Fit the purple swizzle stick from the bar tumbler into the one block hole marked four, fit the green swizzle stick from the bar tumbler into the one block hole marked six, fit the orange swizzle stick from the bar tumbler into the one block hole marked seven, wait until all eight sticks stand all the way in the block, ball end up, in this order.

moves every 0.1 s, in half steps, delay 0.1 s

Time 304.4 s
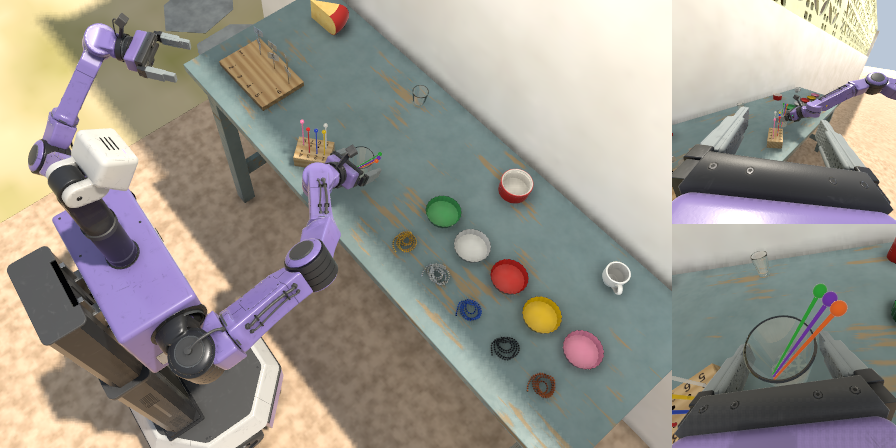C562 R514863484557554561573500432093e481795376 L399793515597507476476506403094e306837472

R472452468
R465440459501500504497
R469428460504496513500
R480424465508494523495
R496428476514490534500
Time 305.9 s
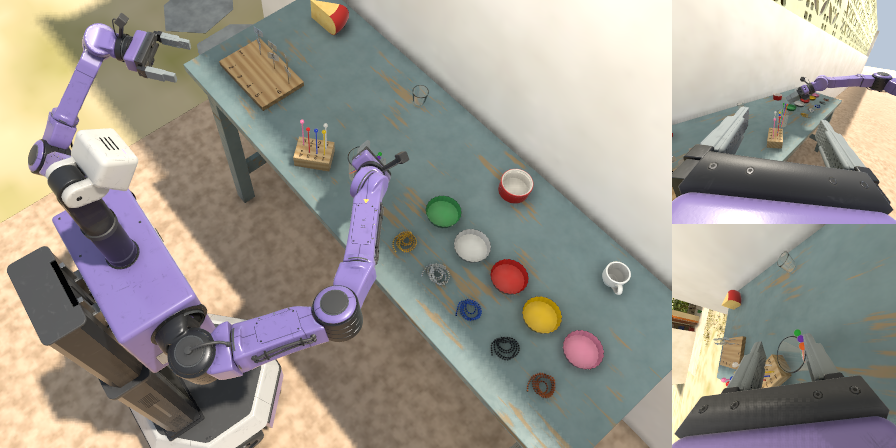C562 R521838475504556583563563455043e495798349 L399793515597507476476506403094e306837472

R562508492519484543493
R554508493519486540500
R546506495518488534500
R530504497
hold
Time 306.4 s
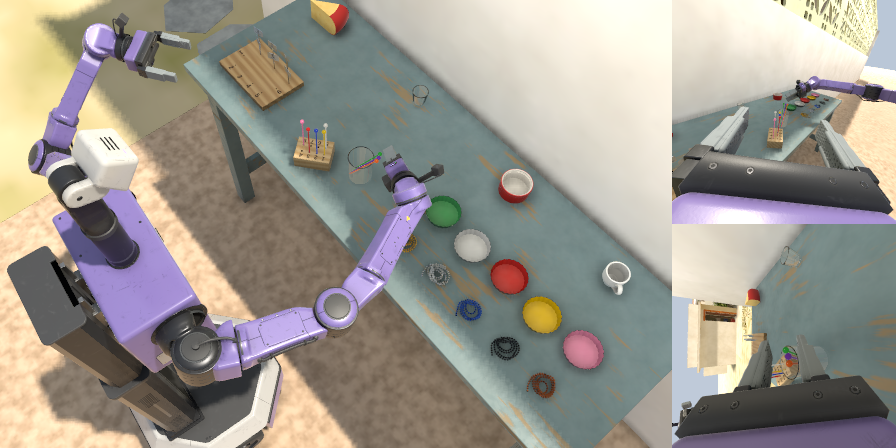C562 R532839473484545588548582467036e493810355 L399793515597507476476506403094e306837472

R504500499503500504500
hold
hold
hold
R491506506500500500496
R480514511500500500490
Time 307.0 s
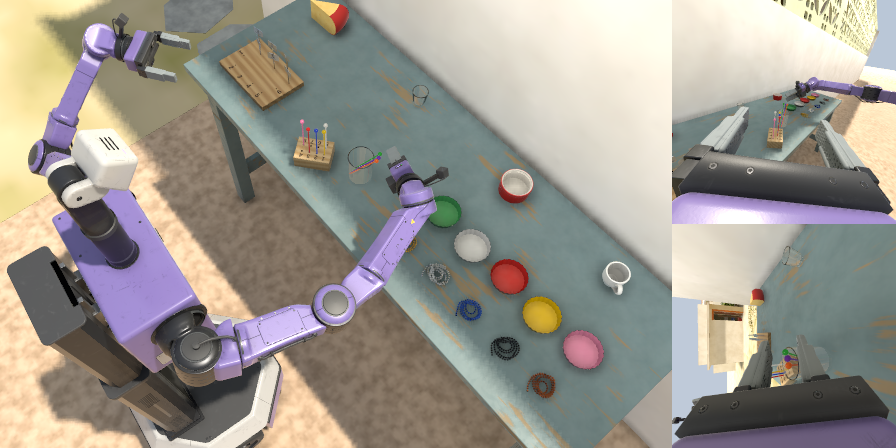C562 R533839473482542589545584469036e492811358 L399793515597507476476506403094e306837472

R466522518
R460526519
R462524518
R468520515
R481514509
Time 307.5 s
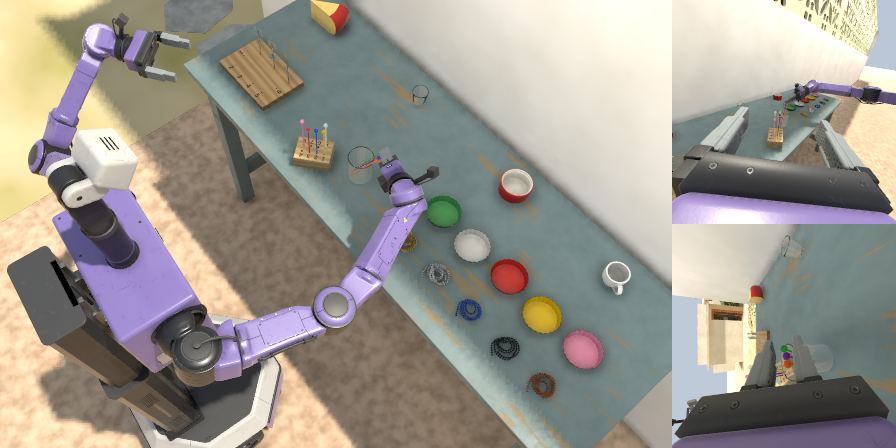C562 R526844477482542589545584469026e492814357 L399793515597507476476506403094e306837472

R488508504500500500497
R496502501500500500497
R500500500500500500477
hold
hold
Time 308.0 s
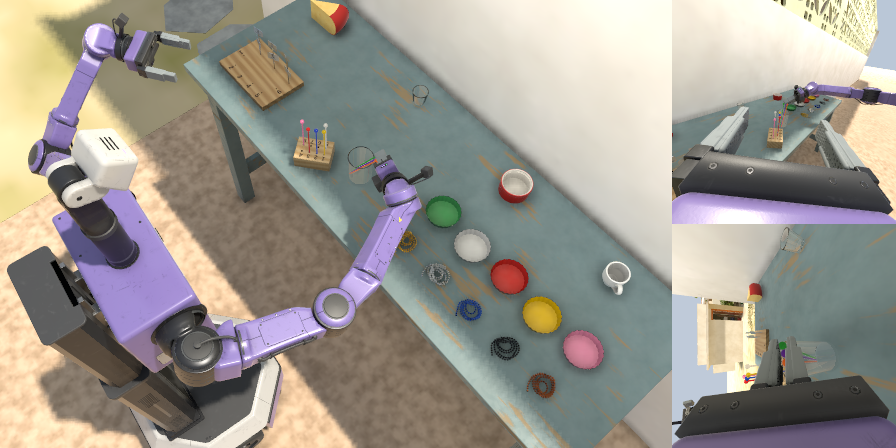C562 R524845478482542589545584469010e492815357 L399793515597507476476506403094e306837472

hold
hold
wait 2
R504484497500500498500
R507468495497502496500
R507444493495506495500
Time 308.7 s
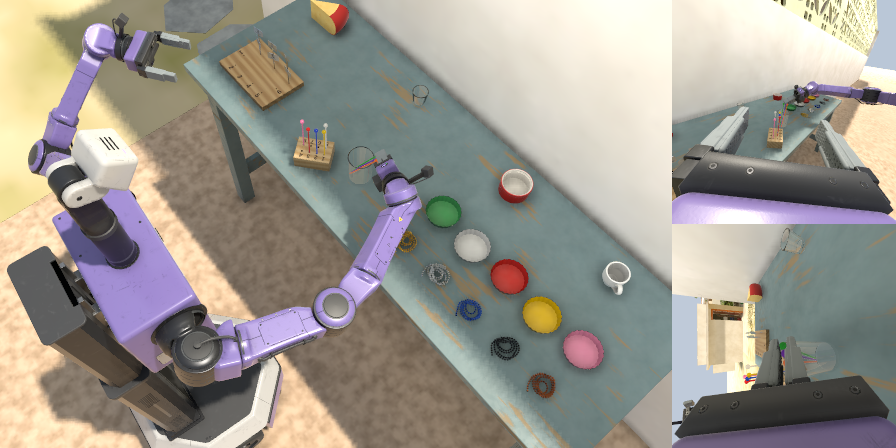C562 R525843477483543589546583469010e492813356 L399793515597507476476506403094e306837472

R503426493492510491500
R497414494490514487500
R491408497488518486500
R486408498485520484500
R482408501485520482500
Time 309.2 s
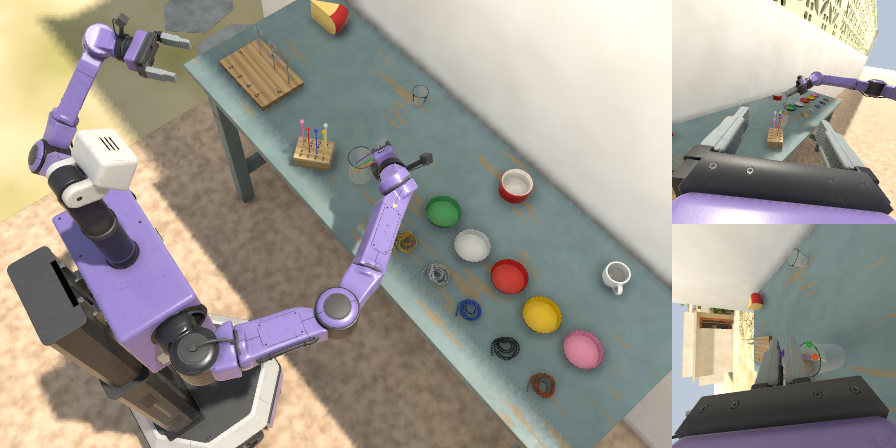C562 R524827477495550587549577458010e495800352 L399793515597507476476506403094e306837472

R470412505483522483500
R455418511483524481500
R428440518483524481500
R405464524483524481500
R387492527483524481500
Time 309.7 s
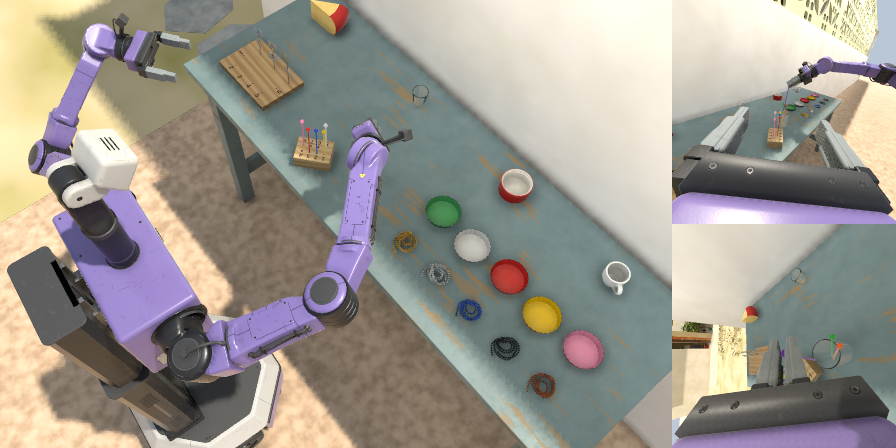C562 R516813479513558580550566444010e492782352 L399793515597507476476506403094e306837472

R381510530483524483500
R379526530485524482500e420418568
R380536532485522482500e413436577
R382542532485522482500e408452582
R382544532485520484500e405470587
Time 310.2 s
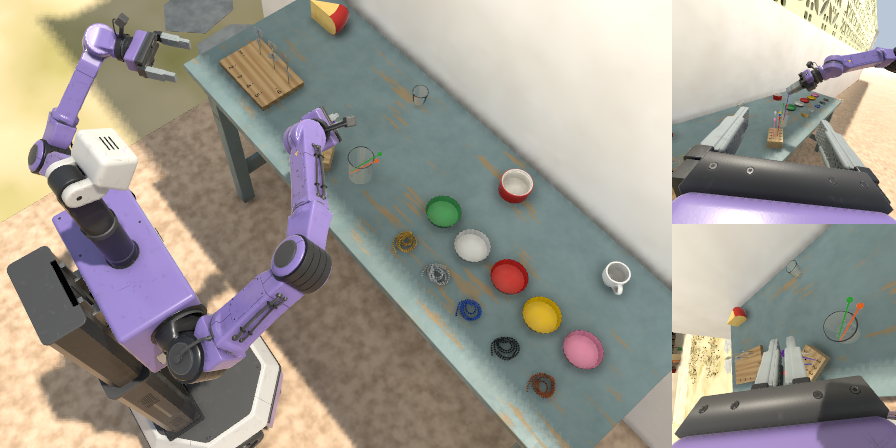C562 R490817486535564568548551428010e475762366 L399793515597507476476506403094e306837471

R389542530487520484500
R399538529488518486500
R421530523490514489500
R442522516493510493500
R467512509
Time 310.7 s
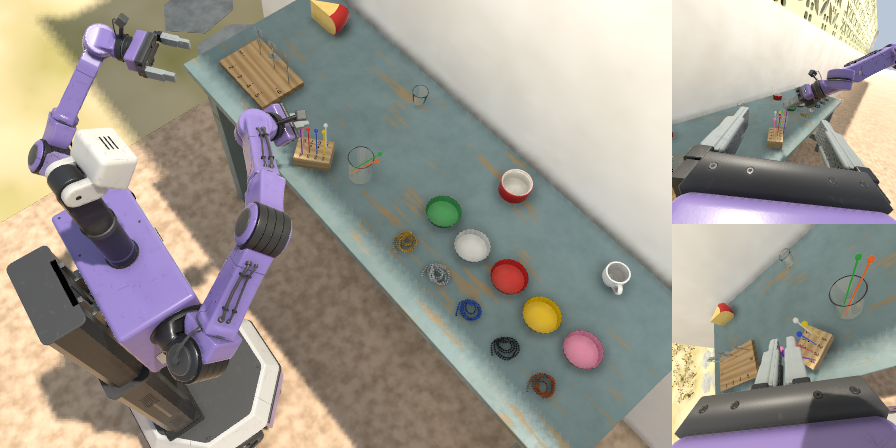C562 R471824491548565558543540419010e458761381 L399793515597507476476506403094e306837471

hold
hold
hold
hold
R503504508
R507508515500500498500
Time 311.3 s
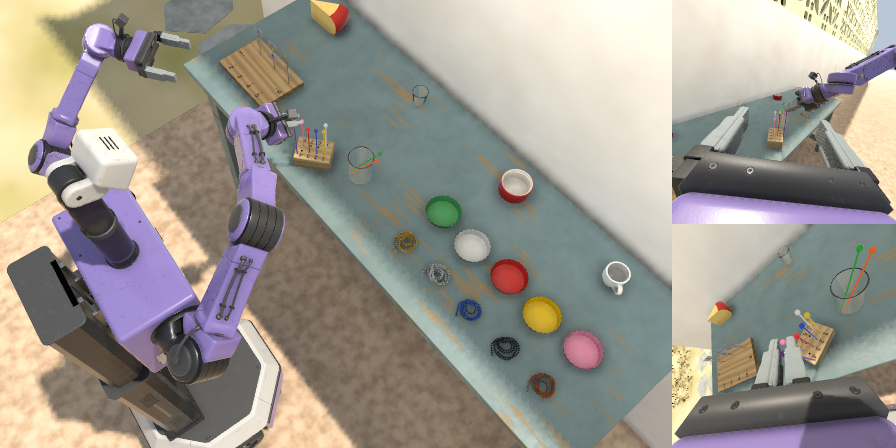C562 R469825492549566557542539418010e456762382 L399793515597507476476506403094e306837471

R510514525
R513516528502500498500
R510518527e505536519
R509516519e510532514
R504512510
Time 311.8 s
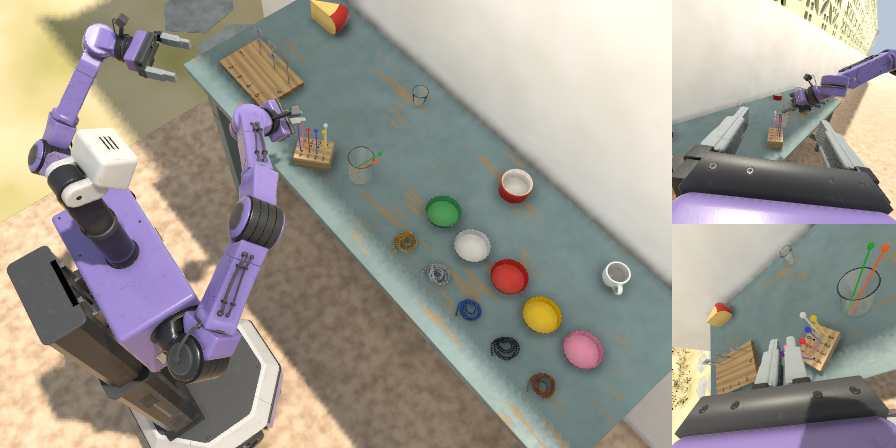C562 R471828497550565557543539418010e456766386 L399793515597507476476506403094e306837471

R503506504
hold
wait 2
R500502500
R500504500
R500504500
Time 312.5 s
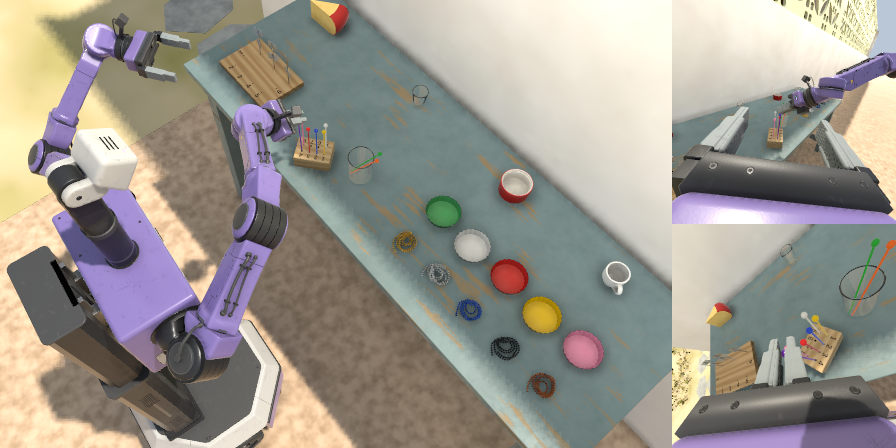C562 R471829498550565558543539419010e457769387 L399793515597507476476506403094e306837471

R500504500
R500504500
R500506500
R500506500
R500506500
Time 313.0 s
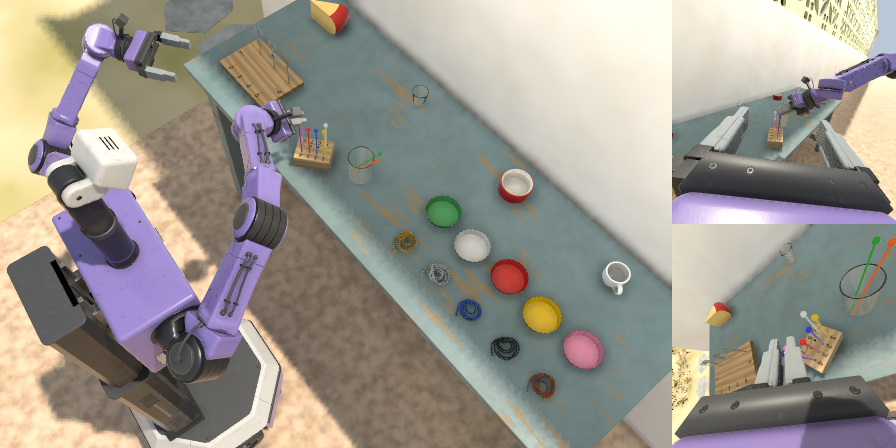C562 R471830498550565558543539419010e457770387 L399793515597507476476506403094e306837471

hold
hold
R500502498
hold
hold
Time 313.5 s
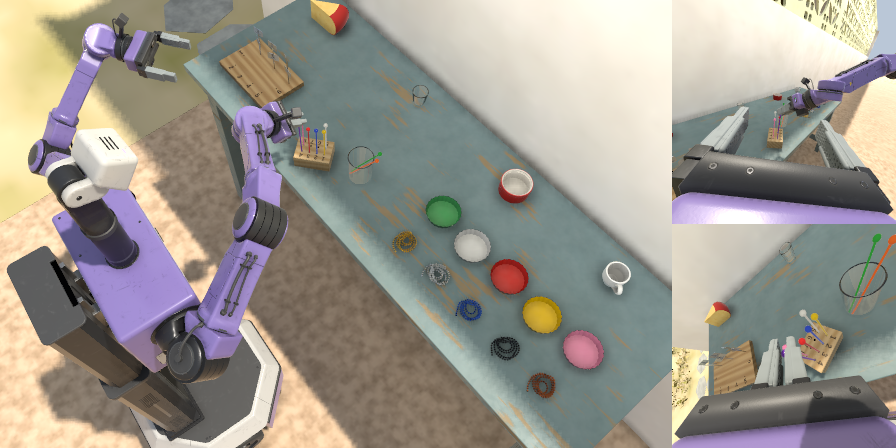C562 R471831498550565558543539419010e457770387 L399793515597507476476506403094e306837471

hold
R502508500
R500518500e509516505
R500528500e513524506
R500532500e513526506
R500532500
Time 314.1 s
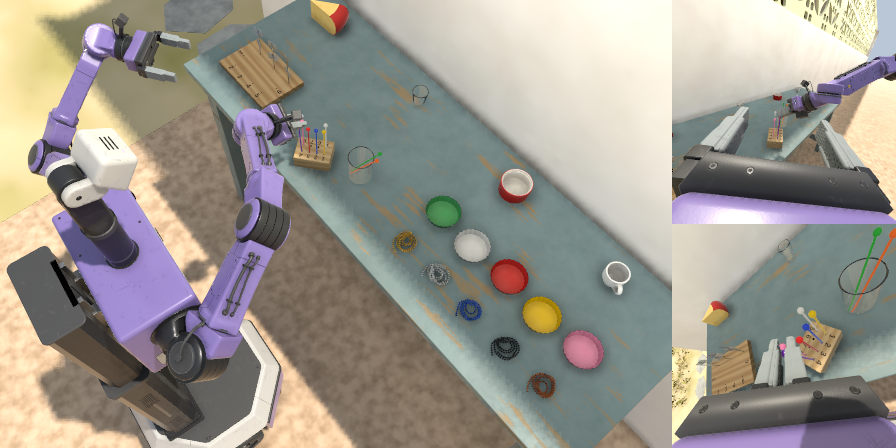C562 R471834498550565558543539419010e458771388 L399793515597507476476506403094e306837471

R500530500500500500510
R500520498500500500506
hold
hold
hold
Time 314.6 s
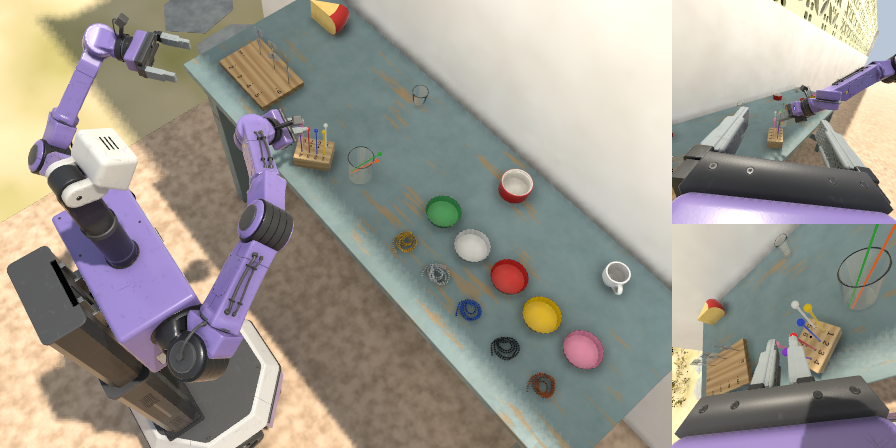C562 R471839498550565558543539419016e459775388 L399793515597507476476506403094e306837471

hold
R501484494
R502468486500500500506
R499442470
R500424453500500500515 L504500497
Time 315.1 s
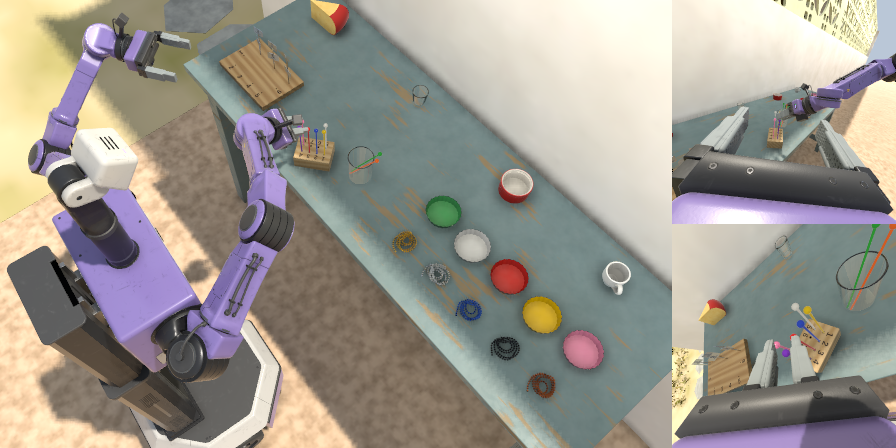C562 R471835496550565558543539419022e460772386 L399793515597507476476506403094e306837471

R503412435500502500500 L515502493500498502500
R515410418500506500503 L533508491499496506494
R541428406498512500500 L560516484498492511500
R569452400498518500500 L586522480498488514496
R593476400498524500500 L609530474497484517500
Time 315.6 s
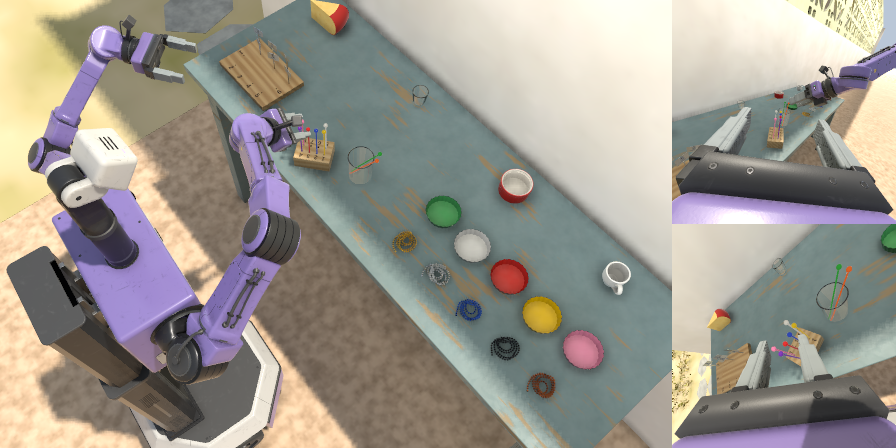C562 R476819480553565555539539417040e466758372 L407795513597511479478504402084e306835473

R607490399500526500500e533470428 L623532470497482519495
R611494401500528500500 L629536469497480519500
R611498401500528500500 L628536467497480519495
R612498403498528500500 L628536467497480521500
R612498403498528500500 L630534466497480521496
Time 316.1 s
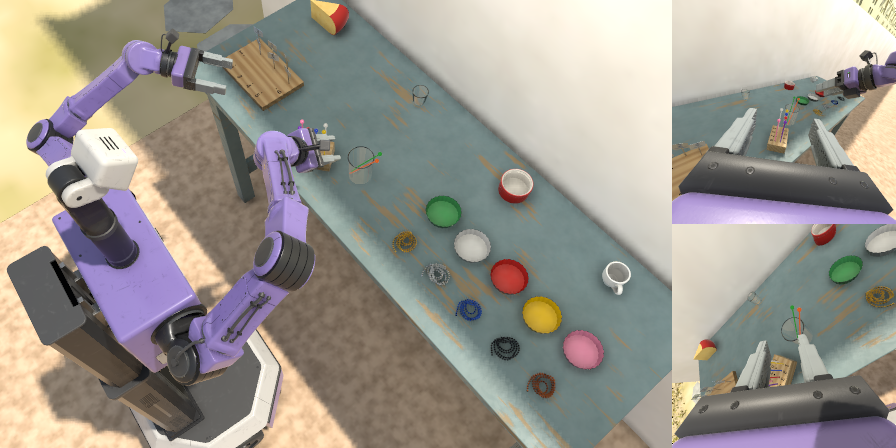C562 R495817462561564546525540412040e471754360 L430801507597523490489500401074e308827480

R612498403498528500500 L631536468497480521500
R611498401500530500500 L631536468495482519495
R609498401500528500500 L631536468495482519500
R610498403500528500500e517498443 L631534468497480519496
R610498403500528500500 L630536466497480521500e639346534
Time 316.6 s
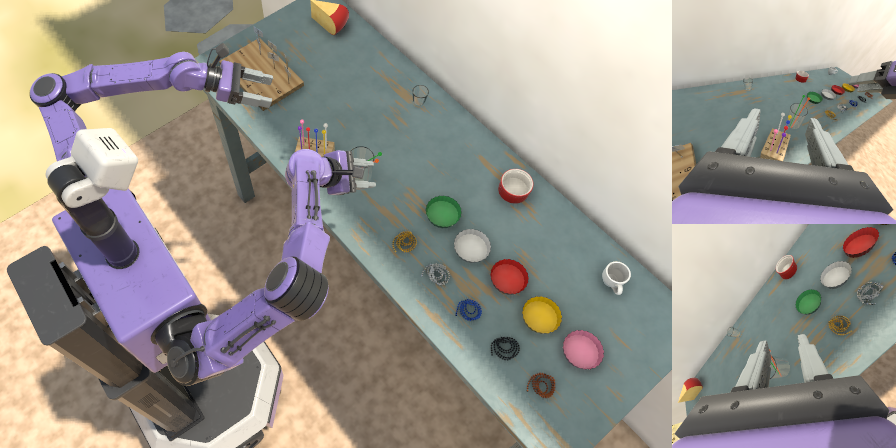C562 R519817441569565532506540408040e478753344 L458809501592538502504497400061e324794496

R610498403498528500500 L630536466497482521495e653372519
R608498403500528500500 L630536466497482519500
R608498403498528500500 L630534466497482519496
R607498401500528500500 L630534466497480519500
R608496403500528500500 L630534466497480519495
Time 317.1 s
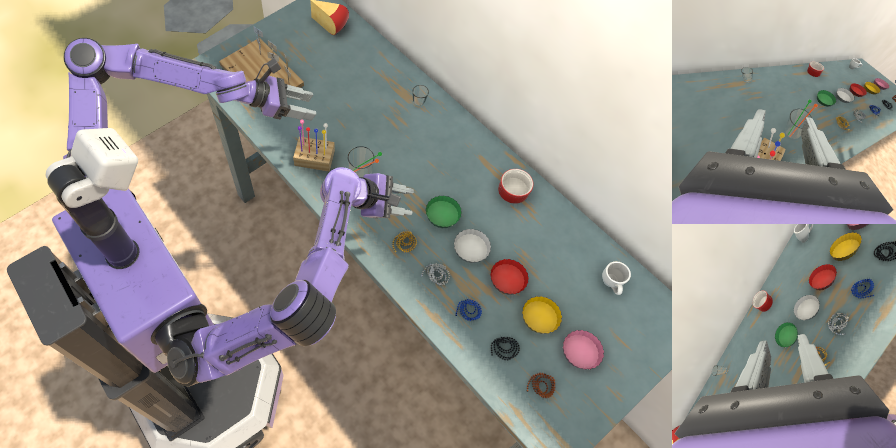C562 R541816421574565518488539409040e481755334 L484817495585552513517496402052e356773498

R601498409500526500500 L632534466497480519500
R592498416500524500500 L630534466497482519495
R570498434500520498500 L630534466497482519500
R551498453500514498500 L628534467495482519496
R528498473 L626534467497480521500
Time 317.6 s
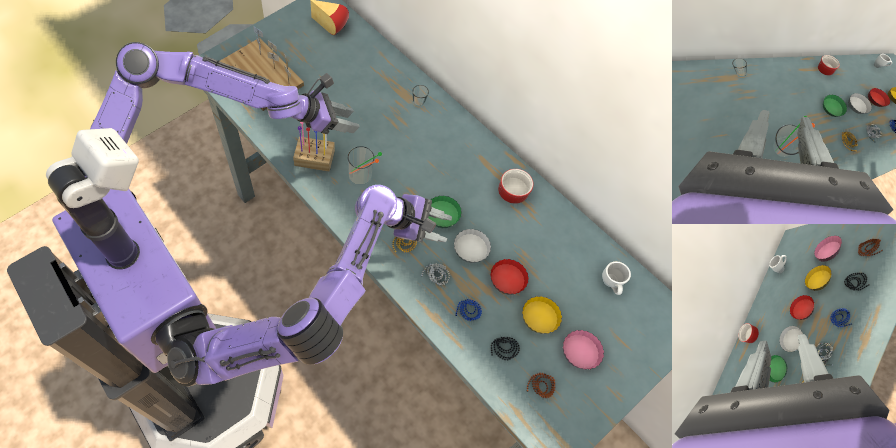C562 R558816406576565507475539412040e483757329 L508824489576562521529497404038e382769490

R514498486 L620536468495480521500
L600538469496476523500
L575540474494476525500
L539536479496476525500
L514530486496478523497
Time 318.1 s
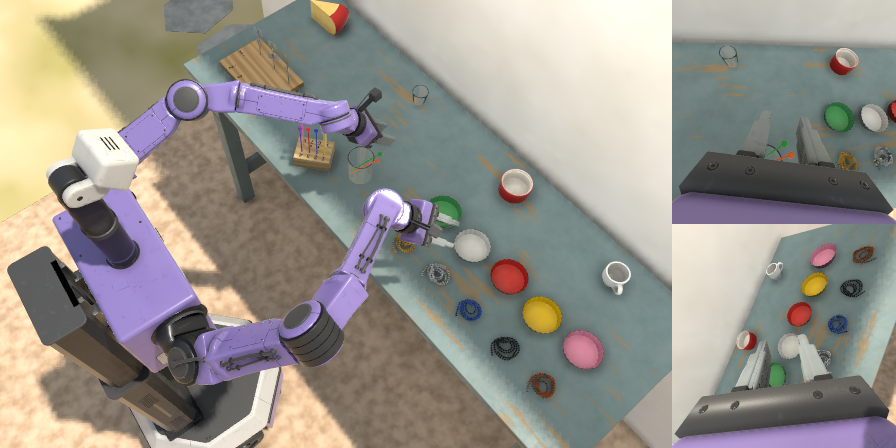C562 R561816404576565505473539412040e483758328 L530832483559576529544501410038e414780468

L499520492497484517497
hold
hold
hold
hold
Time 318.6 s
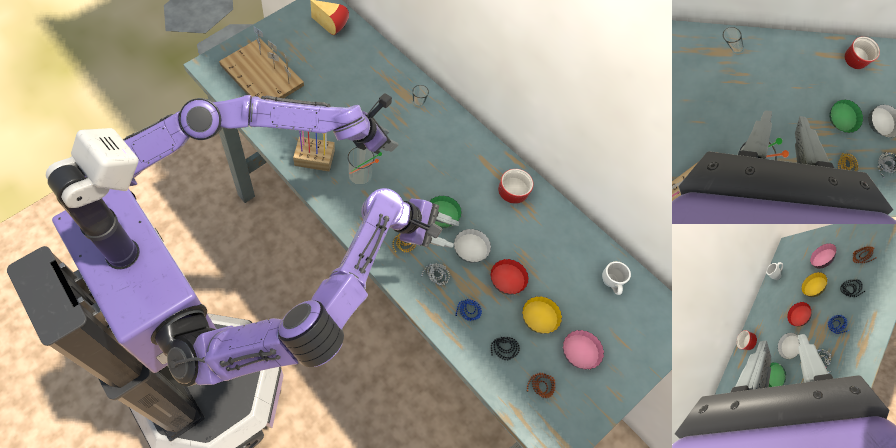C562 R560816404576565505473539412040e483758328 L529835482551580532550503414035e418783463

L496512499500500500497
R500500500 L491524495500500500491
L485540492
L480546489
L480546491
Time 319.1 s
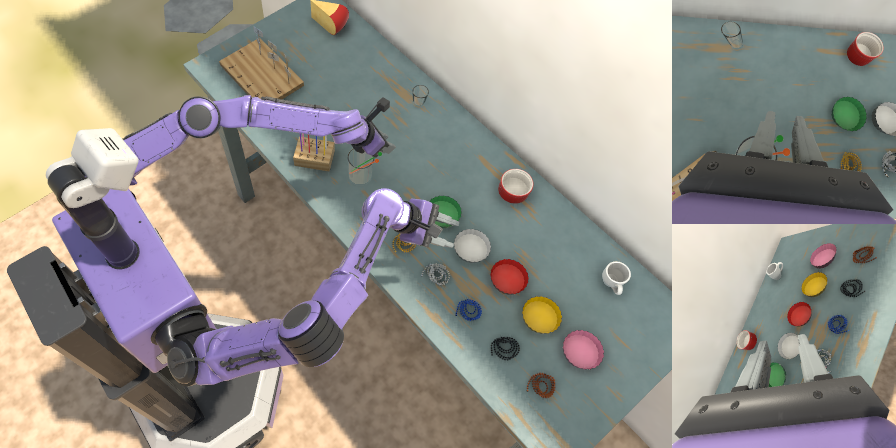C562 R561816404576565505473539412040e484758328 L528840481551580532550503414026e417783465

L485538492
L491524495
L495512497500500500497
L498504498500500500497
L498500498500500500477
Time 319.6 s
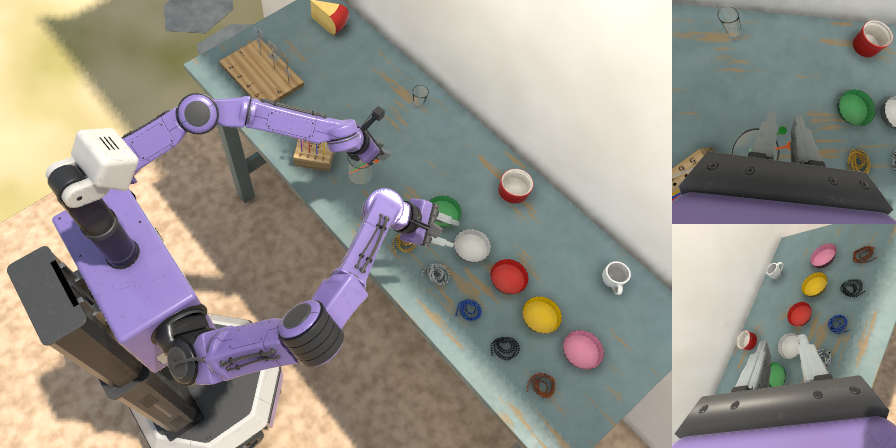C562 R561816404576565505473539412040e484758328 L526845480551580532550503414023e416783467

hold
hold
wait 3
L504484499500502498500
L508466497
L508438497497504492500
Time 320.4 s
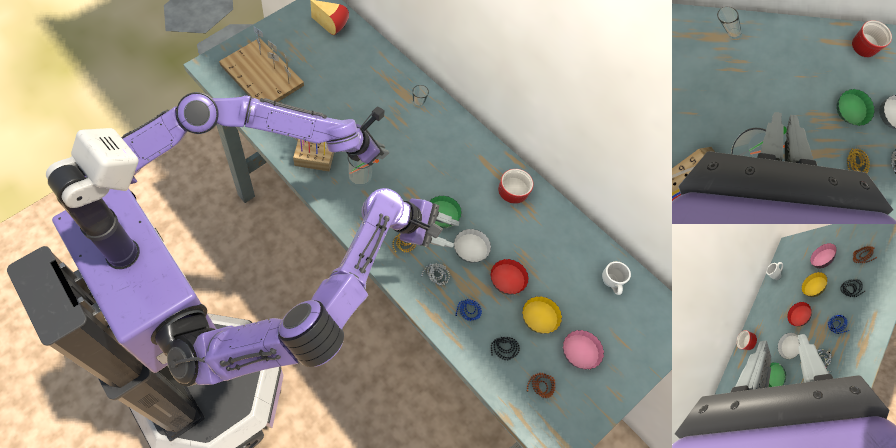C562 R561816404576565505473539412040e484758328 L526843480551580532550502413010e415783467

L503418495494504489500
L495404497493506483500
L488398498491508479500
L482396501490508477500
L477398506488510478500
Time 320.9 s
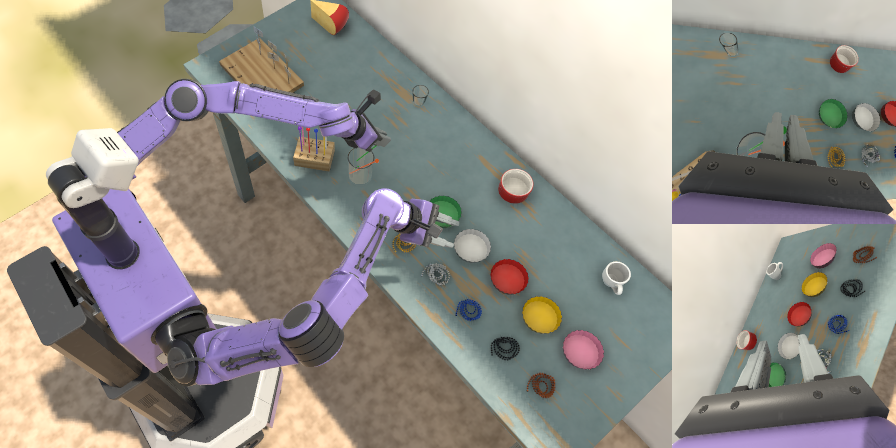C562 R561816404576565505473539412040e484758328 L525825479561575526546493412010e408774472

L463410524488510476500
L449426545488510476500
L431454572488510476500
L418478591488510476500
L411500602488510476500e378530585
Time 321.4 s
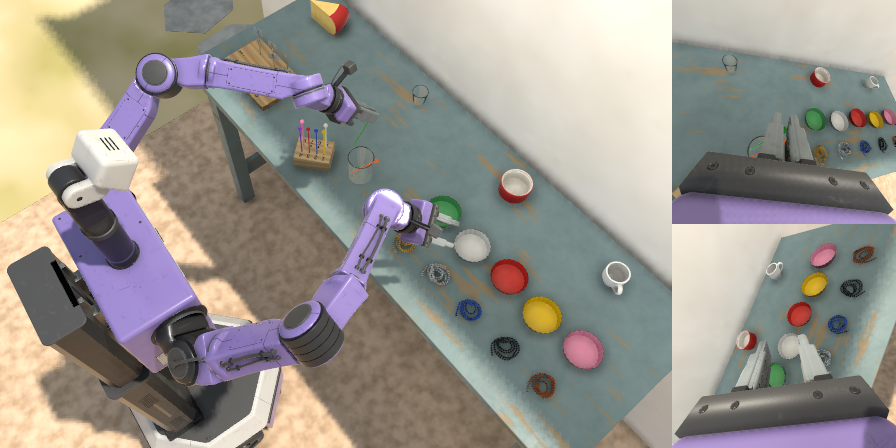C562 R561816404576565506473539412040e484758328 L515811489574565516538479410010e390771487

L410510604488510476500
L407520598488510476500
L405532589488510478500
L410548557491508479500
L419560523491508481500
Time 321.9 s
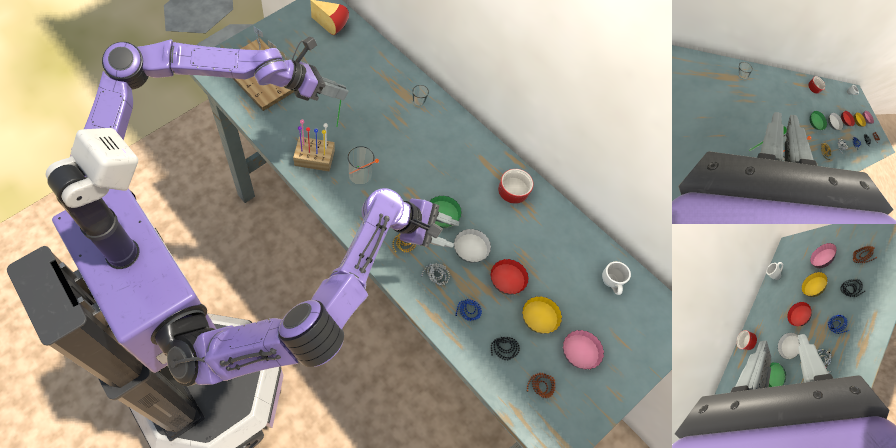C562 R561816404576565506473539412040e484758328 L498814506584554506528467410010e370778498

L438560494493506485500
L457550483494504491500
L477530485
L489516492
hold
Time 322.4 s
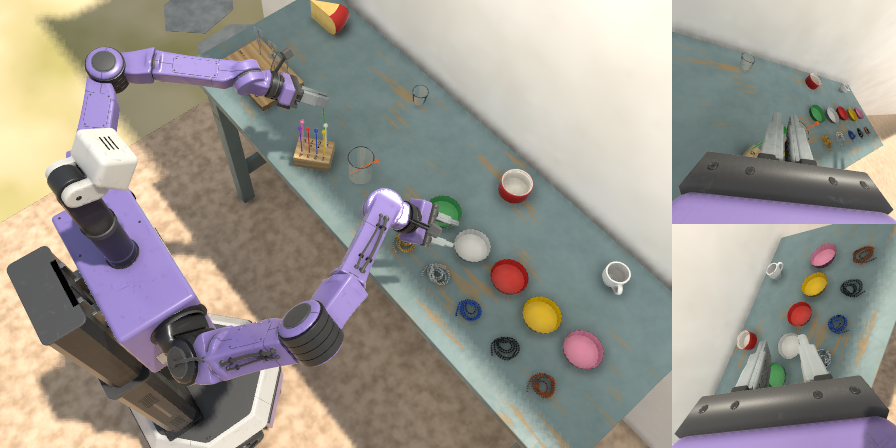C562 R560816404576565505473539412040e484758328 L487824506588547502522461411010e356787502

hold
hold
hold
L495502493
L488506486
L480512477
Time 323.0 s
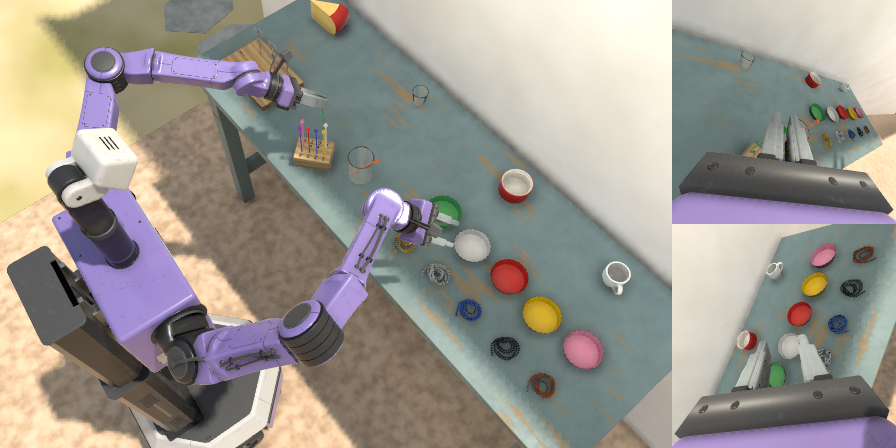C562 R561816404576565505473539412040e484758328 L487825506588547502522461411010e355787502

L477516473
L480518475
L485518482
L492514489
hold
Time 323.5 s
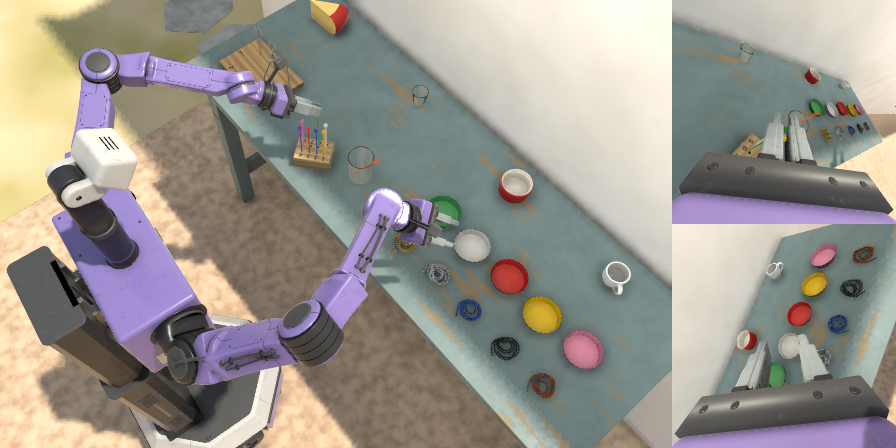C562 R560816404576565505473539412040e484758328 L483828501588547502522461411010e352788502

hold
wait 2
L500502498
L500506498
hold
L500506500
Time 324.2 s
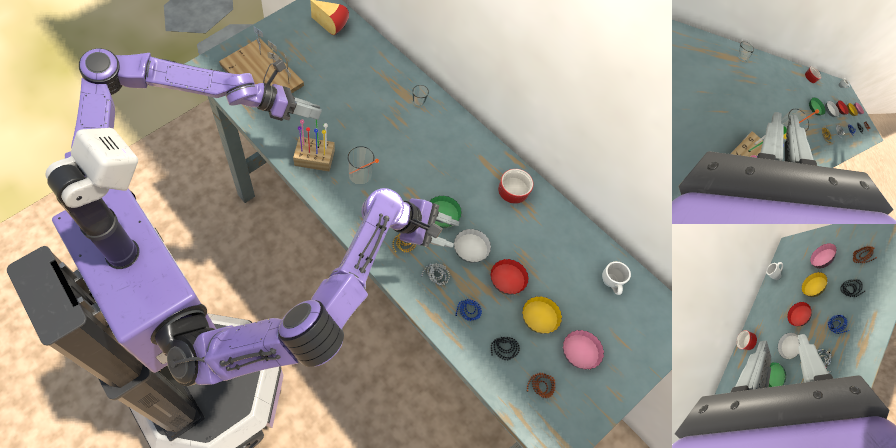C562 R560816404576565505473539412040e484758328 L483829501588547502522461411010e352789503

L500506500
L500506500
L500506500
L500506500
hold
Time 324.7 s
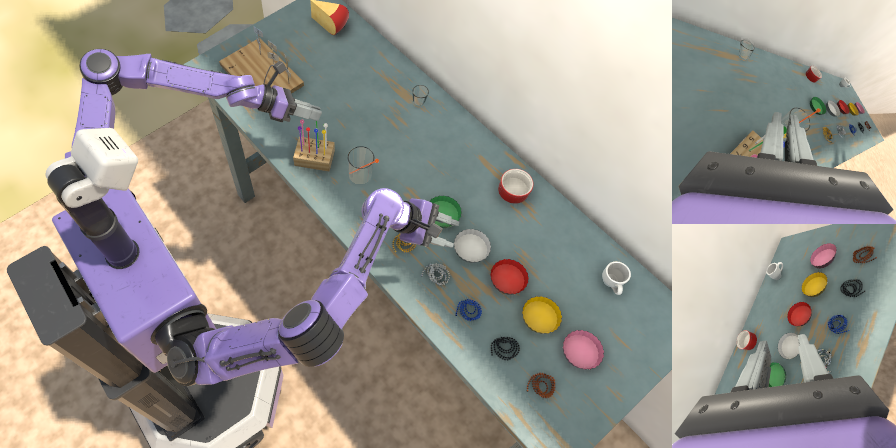C562 R560816404576565505473539412040e484758328 L483830501588547502522461411010e352789503

hold
hold
hold
L500510500
L500520500
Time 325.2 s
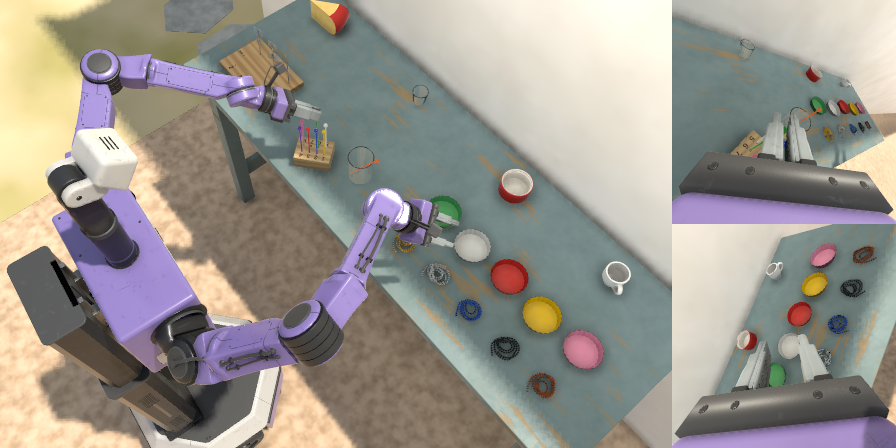C562 R560816404576565505473539412040e484758328 L483831501588547502522461411010e352789503

L500528500
L500532500
L500532498
L500530498500500500510
L500520498500500500506
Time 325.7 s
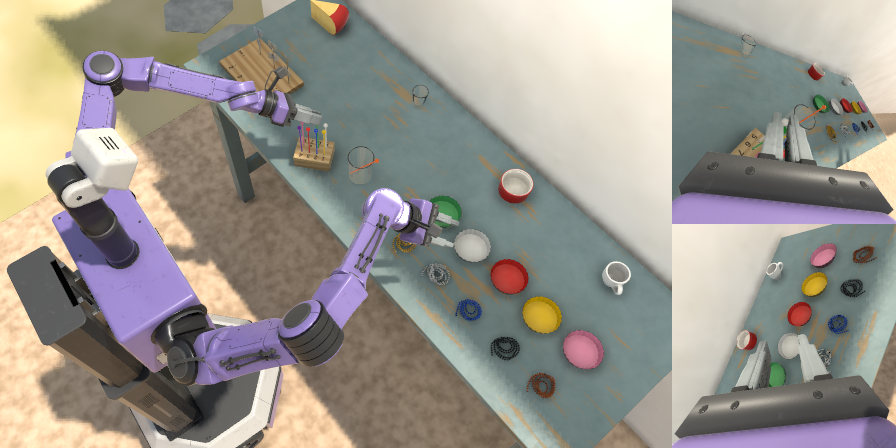C562 R560816404576565505473539412040e484758328 L483836501588547502522461411010e353791503

hold
hold
hold
hold
hold
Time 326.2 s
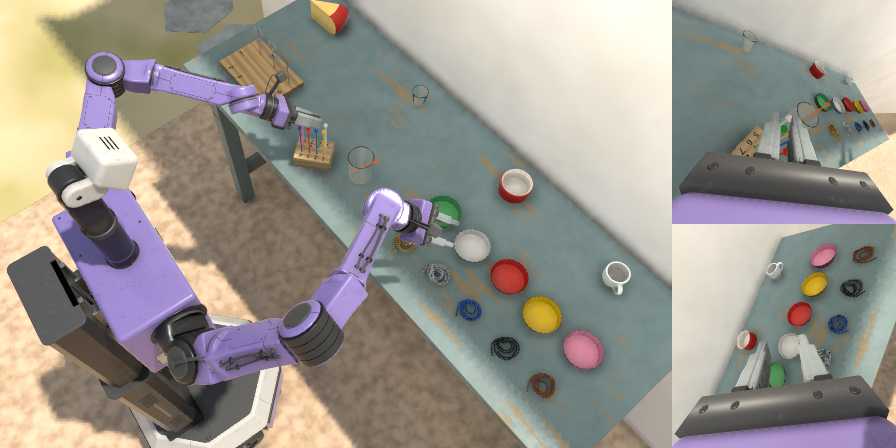C562 R560816404576565505473539412040e484758328 L483838501588547502522461411016e353792503

L495486505
L493472509500500500503
L505458505503498506500
L527454492506498511500
L560462472509496519500
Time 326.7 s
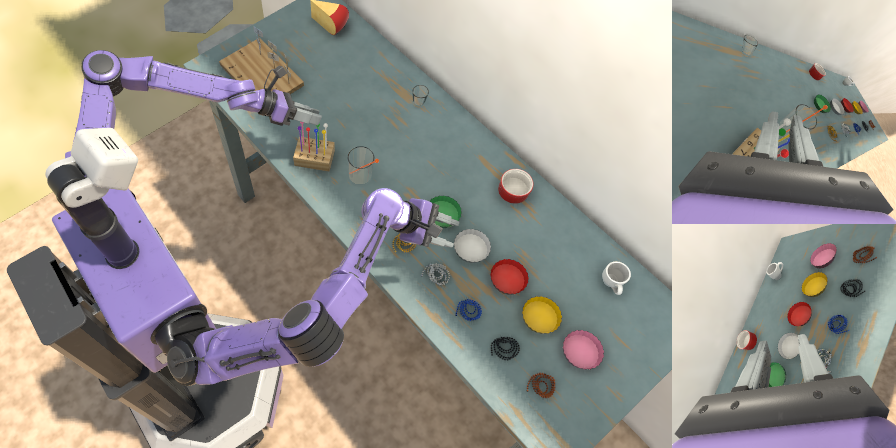C562 R560816404576565505473539412040e484758328 L483834502588548502523462411019e352790503

L586478456512494524506
L604490444515492530500
L610494439515490532504
L611496437515490532500
L611496437517490530504
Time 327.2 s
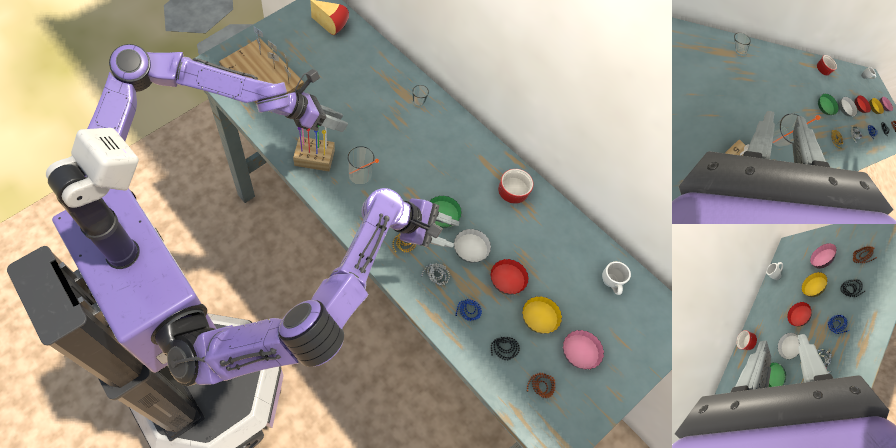C562 R561816404576565505473539412040e484758328 L501830493577562511533475409029e373780498

L609498437517492530500
L607500438517492530503
L600504441515492532500
L586512445515492530500
L554520457515492528500
